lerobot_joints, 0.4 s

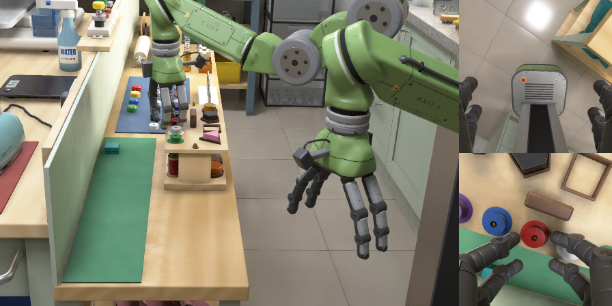R joints 57 1 41 68 121 144 -14, 312 -566 113, -4 0 -100, 19 98 -1, 33, tips 18 -24 146, 18 25 146, -18 24 147, -18 -23 146. L joints -27 -34 77 69 120 147 -122, 387 38 162, 0 0 -100, 0 -100 0, 126, tips 18 74 147, 18 -74 147, -18 -74 147, -18 74 147. Torso joints 771. Base. Camera 1023 626 636, -55 -74 -40, -81 58 4
{"right_j1.pos": 56.8, "right_j2.pos": 0.5, "right_j3.pos": 40.9, "right_j4.pos": 68.3, "right_j5.pos": 120.9, "right_j6.pos": 144.2, "right_j7.pos": -13.9, "right_grip.pos": 26, "right_thumb_x.pos": 18.4, "right_thumb_y.pos": -24.3, "right_thumb_z.pos": 146.2, "right_index_x.pos": 18.4, "right_index_y.pos": 24.6, "right_index_z.pos": 146.5, "right_middle_x.pos": -18.4, "right_middle_y.pos": 23.6, "right_middle_z.pos": 146.6, "right_ring_x.pos": -18.4, "right_ring_y.pos": -23.4, "right_ring_z.pos": 146.5, "left_j1.pos": -27.4, "left_j2.pos": -33.8, "left_j3.pos": 77.5, "left_j4.pos": 68.7, "left_j5.pos": 120.3, "left_j6.pos": 147.5, "left_j7.pos": -122.4, "left_grip.pos": 100, "left_thumb_x.pos": 18.4, "left_thumb_y.pos": 74.0, "left_thumb_z.pos": 146.6, "left_index_x.pos": 18.4, "left_index_y.pos": -74.1, "left_index_z.pos": 146.5, "left_middle_x.pos": -18.4, "left_middle_y.pos": -74.1, "left_middle_z.pos": 146.5, "left_ring_x.pos": -18.4, "left_ring_y.pos": 74.1, "left_ring_z.pos": 146.5, "t1.pos": 771.0, "forward.pos": 0.0, "left.pos": 0.0, "turn_left.pos": 0.0}

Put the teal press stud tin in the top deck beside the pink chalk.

{"right_j1.pos": 58.5, "right_j2.pos": 11.7, "right_j3.pos": 33.6, "right_j4.pos": 64.2, "right_j5.pos": 127.0, "right_j6.pos": 139.3, "right_j7.pos": -6.6, "right_grip.pos": 25, "right_thumb_x.pos": 18.4, "right_thumb_y.pos": -23.1, "right_thumb_z.pos": 146.2, "right_index_x.pos": 18.4, "right_index_y.pos": 23.5, "right_index_z.pos": 146.5, "right_middle_x.pos": -18.4, "right_middle_y.pos": 24.1, "right_middle_z.pos": 146.6, "right_ring_x.pos": -18.4, "right_ring_y.pos": -23.9, "right_ring_z.pos": 146.5, "left_j1.pos": -27.5, "left_j2.pos": -33.5, "left_j3.pos": 77.4, "left_j4.pos": 68.5, "left_j5.pos": 120.2, "left_j6.pos": 147.5, "left_j7.pos": -122.3, "left_grip.pos": 100, "left_thumb_x.pos": 18.4, "left_thumb_y.pos": 74.0, "left_thumb_z.pos": 146.6, "left_index_x.pos": 18.4, "left_index_y.pos": -74.1, "left_index_z.pos": 146.5, "left_middle_x.pos": -18.4, "left_middle_y.pos": -74.1, "left_middle_z.pos": 146.5, "left_ring_x.pos": -18.4, "left_ring_y.pos": 74.1, "left_ring_z.pos": 146.5, "t1.pos": 771.0, "forward.pos": 0.1, "left.pos": 0.0, "turn_left.pos": 0.0}
